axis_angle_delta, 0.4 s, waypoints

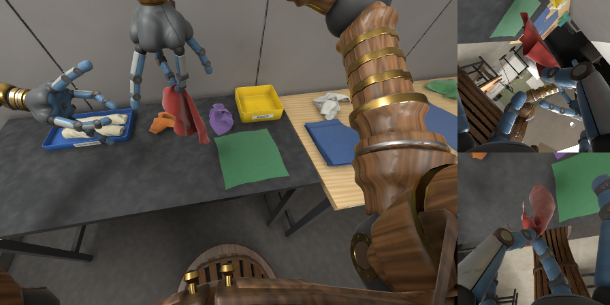R 562 58 363, 0 0 -100, -83 -56 0, 0, tips 0 -9 179, 116 0 177, -1 10 179, -119 0 176. L 576 280 284, -8 -95 -30, 100 -8 -1, 42, tips 0 30 179, 146 0 157, 0 -32 179, -146 0 158. Base. Head -10 54. Camera 108 -10 649, 58 -10 -81, -17 -99 0

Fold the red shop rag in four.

right rotation: -0.01 -0.03 1.00 8.1; thumb: 0.0 1.2 -0.7; index: 0.0 0.0 0.0; middle: 0.1 -1.7 -1.0; ring: 0.0 0.0 0.0
left position: 2.4 -3.5 -2.0; rotation: -0.44 0.13 -0.89 11.9; gripper: 3.2; thumb: 0.0 -0.5 -0.1; index: 0.0 0.0 0.1; middle: 0.0 0.7 -0.1; ring: -0.1 0.0 0.0
base: 0.0 0.0 0.0
